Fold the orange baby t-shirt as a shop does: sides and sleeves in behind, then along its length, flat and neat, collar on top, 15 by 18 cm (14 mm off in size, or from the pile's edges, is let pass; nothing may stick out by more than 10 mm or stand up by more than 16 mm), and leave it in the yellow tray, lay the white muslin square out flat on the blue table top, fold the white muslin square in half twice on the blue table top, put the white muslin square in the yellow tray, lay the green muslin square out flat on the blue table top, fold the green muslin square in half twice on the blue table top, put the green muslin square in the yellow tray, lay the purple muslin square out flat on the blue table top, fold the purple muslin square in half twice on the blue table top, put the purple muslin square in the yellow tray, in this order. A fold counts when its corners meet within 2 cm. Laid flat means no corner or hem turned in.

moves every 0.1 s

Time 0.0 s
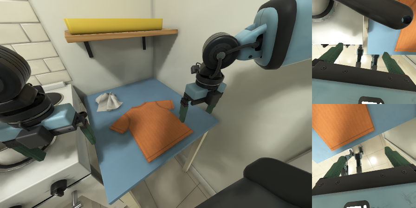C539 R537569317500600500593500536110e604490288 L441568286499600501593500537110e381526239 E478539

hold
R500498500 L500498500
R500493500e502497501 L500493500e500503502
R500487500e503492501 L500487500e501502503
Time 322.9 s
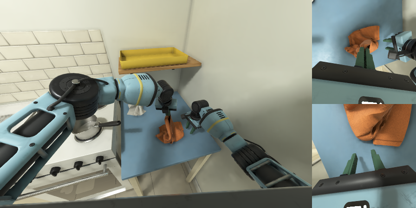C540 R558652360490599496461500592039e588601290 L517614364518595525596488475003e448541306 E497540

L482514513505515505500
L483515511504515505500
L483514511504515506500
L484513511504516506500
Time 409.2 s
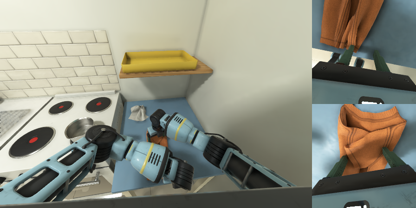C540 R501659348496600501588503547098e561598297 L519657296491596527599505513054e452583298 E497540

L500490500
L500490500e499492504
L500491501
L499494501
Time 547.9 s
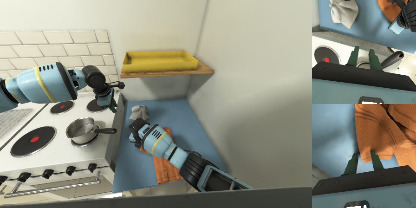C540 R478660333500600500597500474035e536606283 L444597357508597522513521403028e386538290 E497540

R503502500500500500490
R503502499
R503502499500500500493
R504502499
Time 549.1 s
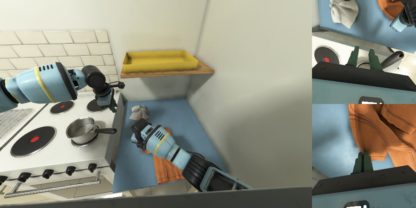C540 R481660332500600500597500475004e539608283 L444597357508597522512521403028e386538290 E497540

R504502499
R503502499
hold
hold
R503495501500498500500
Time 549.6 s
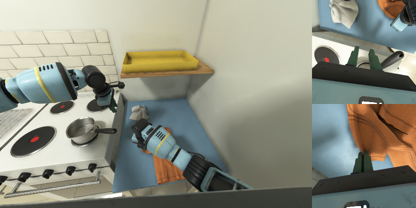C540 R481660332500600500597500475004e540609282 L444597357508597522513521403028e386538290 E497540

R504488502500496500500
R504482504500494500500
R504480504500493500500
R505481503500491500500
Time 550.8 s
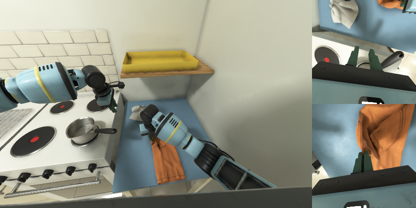C540 R494642338500600500596500528004e552603291 L444596357508597522512521403028e386538289 E497540

R516500506500482500500
R516501506500483500500
R516502506499483500500
R516503506500482500500
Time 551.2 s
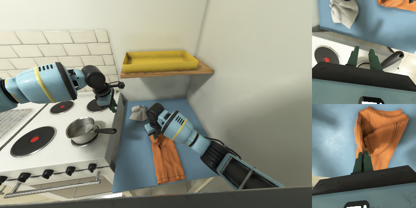C540 R500642341500600500587500549004e559602293 L444596357508597522512521403028e386538289 E497540

R517504505500483500500
R516504504500483500500
R516505504500484500500
R516507504500485500500
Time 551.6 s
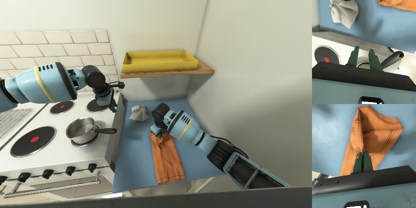C540 R508645343500600500570500572004e566601294 L444596357508597522512521403028e386538289 E497540

R515509504500486500500
R514511503500487500500
R512513503500488500500
R510514502500489500500
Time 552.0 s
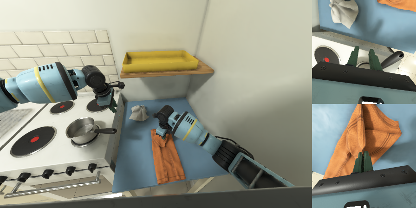C540 R513650344500600500555500584004e571601294 L444596357508597522512521403028e386538289 E497540

R509514502500490500500
R508514502500492500500
R506513501500494500500
R504508500
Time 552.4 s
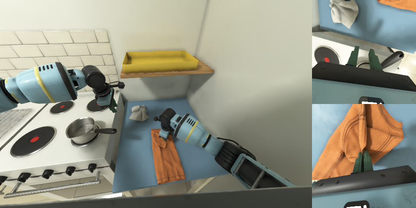C540 R516655345500600500545500589004e573602293 L444596357508597522512521403028e386538289 E497540

R501503500
hold
hold
R502501501
R503503503
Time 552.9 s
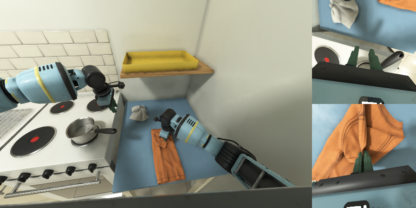C540 R517656345500600500545500589004e573602293 L444596357508597522512521403028e386538289 E497540

R503503504
R503502503
R502501503
R502501502500500500510
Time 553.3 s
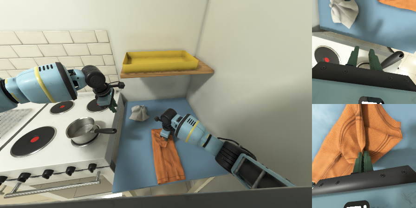C540 R518657346500600500545500589004e573602293 L444596357508597522512521403028e386538289 E497540

R501500502
R501500502500500500518
R501500502
R501499502500500500503
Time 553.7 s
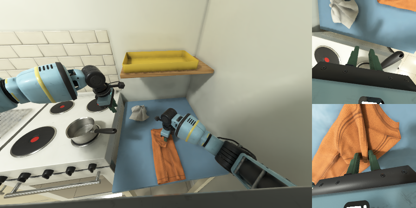C540 R518657347500600500545500589025e573602293 L444596357508597522512521403028e386538289 E497540

R500498501
R500497500
R500493500
R500489500
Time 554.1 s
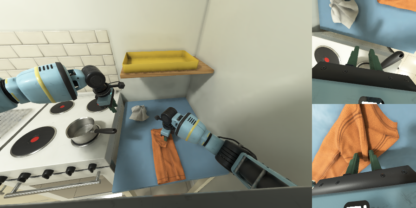C540 R518654347500600500545500589029e573601293 L444597357508597522512521403028e386538289 E497540

R500485500
R500484500
R500483501
R500485500
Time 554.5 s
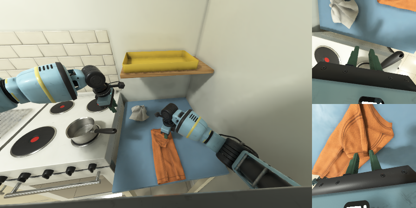C540 R518648347500600500545500589029e574599295 L444596357508597522512521403028e386538289 E497540

R500491500
hold
R500500500
hold
R499500500500500500495
R498503499501501500500
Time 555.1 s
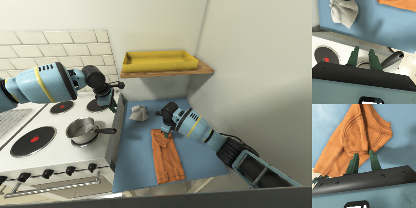C540 R518646347500600500545500589029e574599295 L444597357508597522512521403028e386538289 E497540

R496507498502503499488
R495510496503504498500
R494512495504504498494
R495514496504504498500
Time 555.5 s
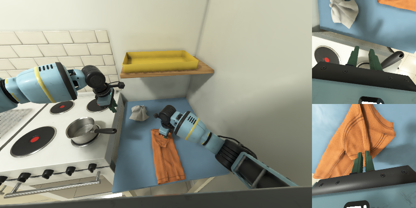C540 R516649346502600503549496587008e573601293 L444597357508597522512521403028e386538289 E497540

R495514497503504498500
R496514497502503499500
R498513497501502499500
R500512499
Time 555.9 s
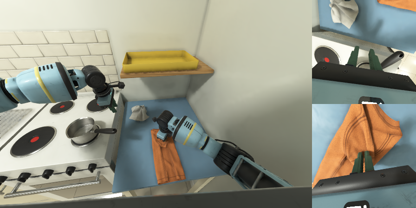C540 R515656345505600507553491584007e571603292 L444597357508597522512521403028e386538289 E497540

R500510500500501500503
R500508500500500500497
R500506500
R500504500
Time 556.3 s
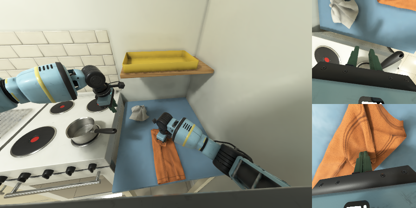C540 R514659345505600507554491584000e571604291 L444596357508597522512521403028e386538290 E497540

R500502500500500500507
hold
hold
hold
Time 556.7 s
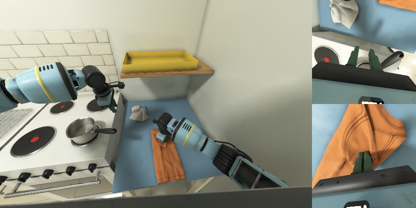C540 R514659345505600507554491584003e570604291 L444597357508597522513521403028e386538290 E497540

hold
R501502501500500500507
R502502502500500500515
R503502503
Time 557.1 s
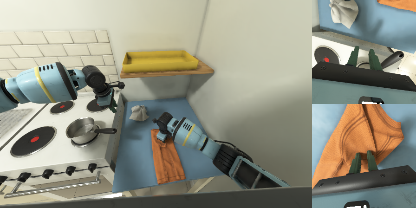C540 R515659346505600508554491584018e571604291 L444597357508597522512521403028e386538290 E497540

R503502503500500500507
R503502504
R503502503500500500507
R504502504
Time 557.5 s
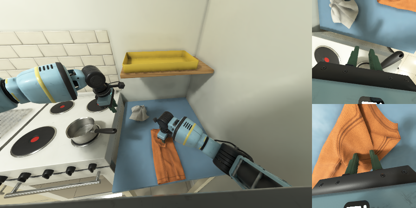C540 R516659347504600508554491584032e571604292 L444597357508597522512521403028e386538290 E497540

R503502503500500500507
R504502504
R503502504500500499508
R504502504
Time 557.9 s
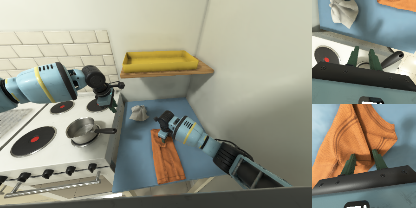C540 R517659349505600507554491584046e571603292 L444597357508597522512521403028e386538290 E497540

R503502503
hold
hold
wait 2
R501498501
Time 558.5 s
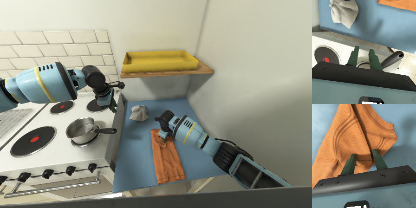C540 R517659349505600507554491584047e571603292 L444596357508597522512521403028e386538290 E497540

R501494501
R501489501
R501485500
R500483500
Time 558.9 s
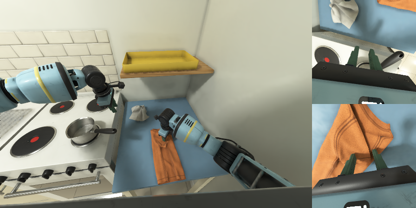C540 R517654349505600508554491584046e572602293 L444596357508597522512521403028e386538289 E497540

R500484500e504493505
R500486501
R500490500
R500495500
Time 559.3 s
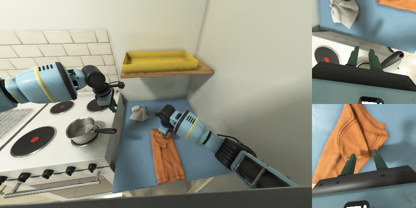C540 R517649349505600508554491584046e573599295 L444596357508597522513521403028e386538289 E497540

R500498500
hold
hold
R500501503500497501500
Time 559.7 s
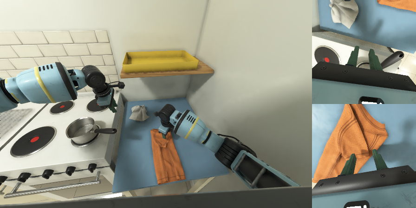C540 R517648349505600508553491584046e573599295 L444596357508597522512521403028e386538289 E497540

R500501506500494502497
R501501508500491503500
R502501510500489503500
R502501512500488503500
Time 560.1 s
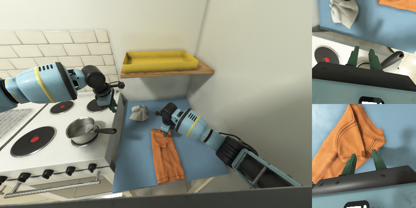C540 R518648352501600508543493590043e574598296 L444596357508597522512521403028e386538289 E497540

R501501513501486503500
R501501514501485504500
R502502514501484504497
R502502515501484504500
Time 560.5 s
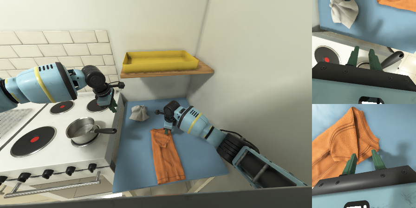C540 R518649359493599508520493598040e574596297 L444596357508597522512521403028e386538289 E497540

R501502514500484504500
R501500514500484504500
R502500513501485504497
R502501511501487503500
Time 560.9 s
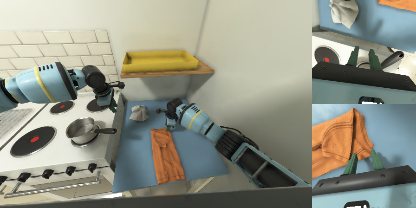C540 R519649365485599506497494600037e573593300 L444596357508597522512521403028e386538289 E497540

R501501510500489503500
R500501509500490502500
R501501507501492502500
hold
